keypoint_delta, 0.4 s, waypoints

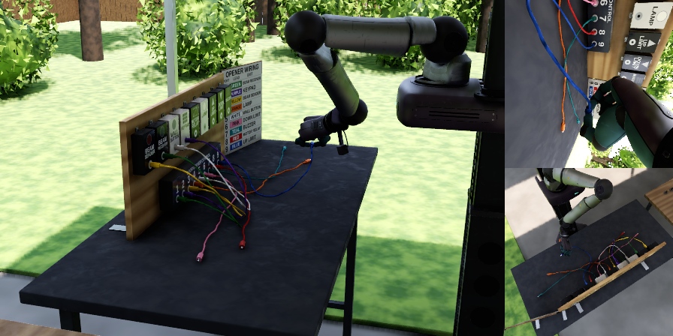R 182 530 1872, 8 64 77, -100 0 10, 2, tips 17 35 106, 18 58 108, 6 45 62, -10 43 55, -22 42 50. Base. Camera 645, 0 31 95, 100 0 0

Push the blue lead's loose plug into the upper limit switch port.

R476426505431501501441501489t503517490i504484489m500500499r500500500l501499500 B500500500
